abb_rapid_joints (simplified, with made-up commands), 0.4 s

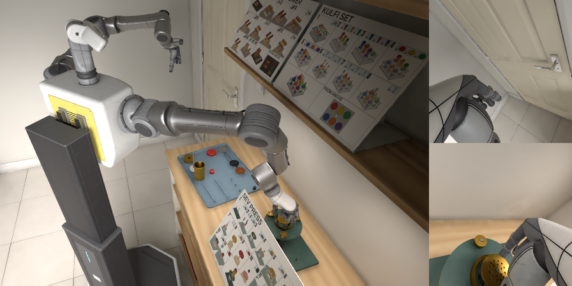R joints 19 105 -73 104 -136 49 -46, 270 -708 135, 2 1 -100, 1 -100 -1, 31, tips 13 18 134, 16 82 136, 7 48 68, -11 46 60. L joints 97 47 -71 92 -112 93 -97, 661 82 488, 0 0 -100, -94 -35 0, 104, tips 9 10 133, 25 -112 135, 6 -113 135, -11 -113 131. Torso joints 925. Base. Camera -555 -843 1083, 70 40 -59, 49 -87 1
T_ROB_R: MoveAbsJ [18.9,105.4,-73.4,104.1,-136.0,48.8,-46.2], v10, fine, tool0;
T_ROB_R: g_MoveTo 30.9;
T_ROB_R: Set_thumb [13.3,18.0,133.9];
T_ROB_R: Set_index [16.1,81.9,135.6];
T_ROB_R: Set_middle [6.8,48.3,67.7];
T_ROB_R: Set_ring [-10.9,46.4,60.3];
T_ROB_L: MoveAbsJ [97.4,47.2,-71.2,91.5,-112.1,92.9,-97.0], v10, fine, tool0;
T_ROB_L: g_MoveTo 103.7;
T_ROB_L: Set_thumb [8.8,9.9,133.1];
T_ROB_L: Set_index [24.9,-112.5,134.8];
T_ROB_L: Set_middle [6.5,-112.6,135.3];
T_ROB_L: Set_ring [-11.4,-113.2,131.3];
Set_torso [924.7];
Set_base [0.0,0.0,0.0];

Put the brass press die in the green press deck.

T_ROB_R: MoveAbsJ [17.9,104.5,-73.6,103.6,-138.3,46.7,-43.1], v30, fine, tool0;
T_ROB_R: g_MoveTo 15.8;
T_ROB_R: Set_thumb [13.2,30.0,132.9];
T_ROB_R: Set_index [17.1,70.4,134.0];
T_ROB_R: Set_middle [6.8,48.3,67.6];
T_ROB_R: Set_ring [-10.9,46.5,60.8];
T_ROB_L: MoveAbsJ [97.4,47.1,-71.2,91.5,-112.1,92.9,-97.0], v10, fine, tool0;
